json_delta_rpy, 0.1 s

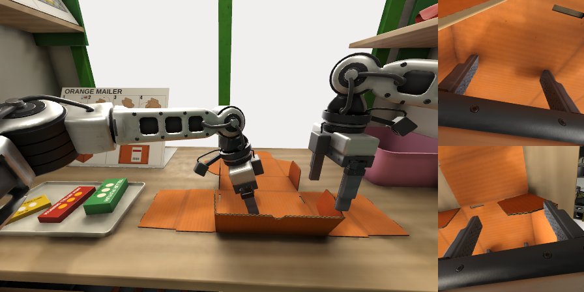R 446 -175 90, -1 0 -100, -100 -7 1, 90. L 477 -35 17, 2 -32 -95, 100 7 0, 90. Base. Head 6 21. Camera 130 10 292, 93 10 -36, 10 -99 0

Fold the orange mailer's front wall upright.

{"right": {"position": {"x": 7.2, "y": 0.8, "z": -0.1}, "grip": 0.81}}
